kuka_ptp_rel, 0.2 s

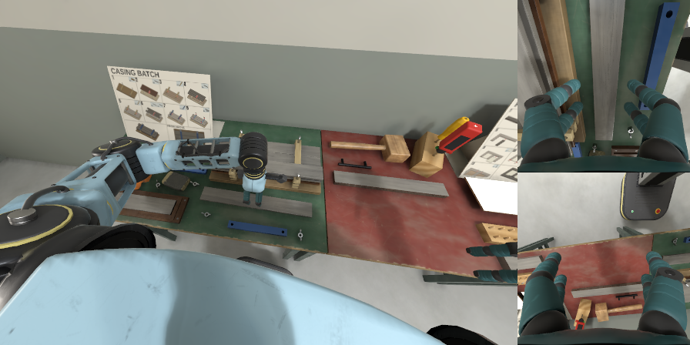R joints 81 121 -62 139 109 -99 -69, 245 -403 291, 0 0 -100, 0 100 0, 112, tips 19 -66 131, 19 66 131, -19 66 131, -19 -66 131. L joints 52 39 -74 120 60 -96 82, 360 99 84, 1 0 -100, -99 -12 -1, 63, tips 19 39 131, 19 -40 131, -19 -40 131, -19 39 131. Torso joints 733. Base. Head 16 58. Camera 118 18 618, 51 15 -85, 27 -96 0

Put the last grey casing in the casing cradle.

L: PTP_REL {A1 -0.09, A2 0.07, A3 -0.05, A4 0.06, A5 -0.10, A6 0.08, A7 0.01}
